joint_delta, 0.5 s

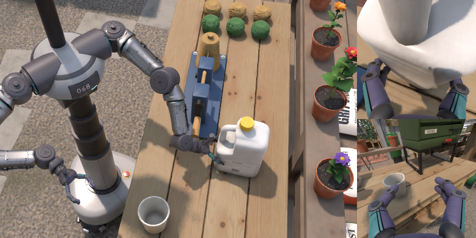R joints 64 73 87 132 -22 49 9, 386 -196 220, 96 20 -21, 21 -98 0, 56, tips 0 -34 96, 8 33 97, -8 33 97. L joints 81 15 40 51 53 64 38, 485 295 70, 45 71 -53, 84 -54 -1, 83, tips 0 53 93, 8 -54 93, -8 -46 97. Torso joints 384. Camera 961 -318 1385, -43 37 -83, 64 77 1

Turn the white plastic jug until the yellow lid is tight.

R501498500500502503498501t500499500i500500500m500501499 L474561487404492379434490t500480505i500509503m500505501
